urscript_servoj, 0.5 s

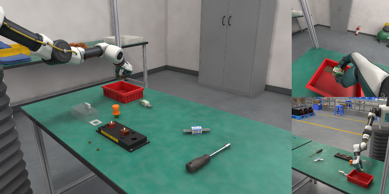R joints 48 16 39 26 -44 22, 695 -363 127, 26 43 -87, 86 -51 0, 21, tips 14 29 124, 24 65 125, 6 65 125, -10 43 56, -22 42 51. Torso joints 442. Base. Camera -584 -932 513, 89 29 -35, 30 -95 -4
servoj([0.8398, 0.2773, 0.6852, 0.4515, -0.7678, 0.3857])
rq_move(199)
set_thumb([0.014, 0.029, 0.124])
set_index([0.024, 0.065, 0.125])
set_middle([0.006, 0.065, 0.125])
set_ring([-0.010, 0.043, 0.056])
set_little([-0.022, 0.042, 0.051])
set_torso([0.442])
set_base([0.000, 0.000, 0.0000])

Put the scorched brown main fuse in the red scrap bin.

servoj([0.8467, 0.2732, 0.6746, 0.4481, -0.7639, 0.3848])
rq_move(238)
set_thumb([0.016, 0.044, 0.120])
set_index([0.023, 0.057, 0.122])
set_middle([0.005, 0.057, 0.123])
set_ring([-0.011, 0.043, 0.056])
